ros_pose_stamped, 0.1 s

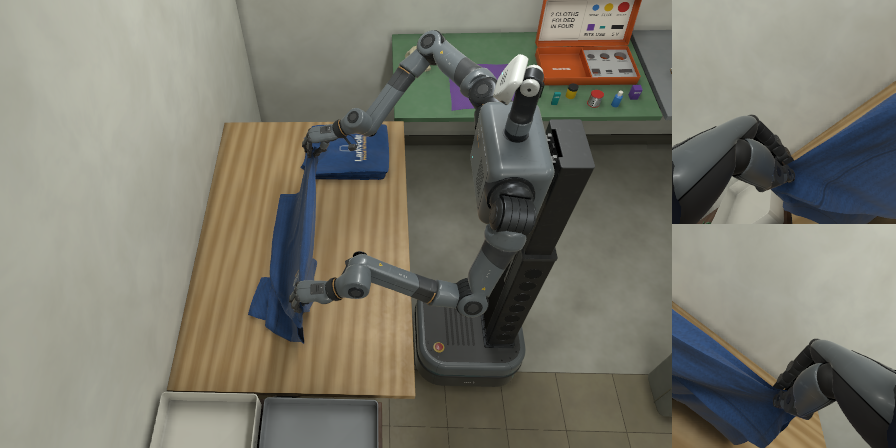R 658 -257 275, 38 1 -93, 92 2 38, 0, tips 16 36 124, 24 51 125, 6 51 125, -13 48 121. L 650 336 279, 38 1 -92, -92 -2 -38, 0, tips 16 -38 125, 24 -54 125, 6 -52 127, -13 -48 121. Base. Camera 443 1104 1758, 6 -58 -81, -100 -4 -5
right_pose: {position: {x: 0.6579, y: -0.2571, z: 0.2748}, orientation: {x: 0.686, y: 0.701, z: 0.140, w: 0.134}}
right_gripper: {position: 0.0000}
right_thumb: {thumb_x: 0.0157, thumb_y: 0.0359, thumb_z: 0.1240}
right_index: {index_x: 0.0238, index_y: 0.0509, index_z: 0.1250}
right_middle: {middle_x: 0.0056, middle_y: 0.0515, middle_z: 0.1248}
right_ring: {ring_x: -0.0126, ring_y: 0.0480, ring_z: 0.1213}
left_pose: {position: {x: 0.6501, y: 0.3359, z: 0.2790}, orientation: {x: -0.702, y: 0.685, z: -0.137, w: 0.138}}
left_gripper: {position: 0.0000}
left_thumb: {thumb_x: 0.0161, thumb_y: -0.0377, thumb_z: 0.1245}
left_index: {index_x: 0.0241, index_y: -0.0537, index_z: 0.1253}
left_middle: {middle_x: 0.0056, middle_y: -0.0524, middle_z: 0.1268}
left_ring: {ring_x: -0.0126, ring_y: -0.0478, ring_z: 0.1213}
base: {forward: 0.0000, left: 0.0000, turn_left: 0.000}

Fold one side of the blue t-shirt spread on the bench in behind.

right_pose: {position: {x: 0.6578, y: -0.2574, z: 0.2751}, orientation: {x: 0.686, y: 0.701, z: 0.140, w: 0.134}}
right_thumb: {thumb_x: 0.0209, thumb_y: 0.0667, thumb_z: 0.1096}
right_index: {index_x: 0.0227, index_y: 0.0313, index_z: 0.1156}
right_middle: {middle_x: 0.0056, middle_y: 0.0427, middle_z: 0.1199}
right_ring: {ring_x: -0.0127, ring_y: 0.0484, ring_z: 0.1213}
left_pose: {position: {x: 0.6499, y: 0.3362, z: 0.2793}, orientation: {x: -0.702, y: 0.685, z: -0.137, w: 0.138}}
left_thumb: {thumb_x: 0.0211, thumb_y: -0.0700, thumb_z: 0.1099}
left_index: {index_x: 0.0230, index_y: -0.0350, index_z: 0.1166}
left_middle: {middle_x: 0.0056, middle_y: -0.0392, middle_z: 0.1199}
left_ring: {ring_x: -0.0131, ring_y: -0.0481, ring_z: 0.1213}
base: {forward: 0.0002, left: 0.0000, turn_left: 0.000}
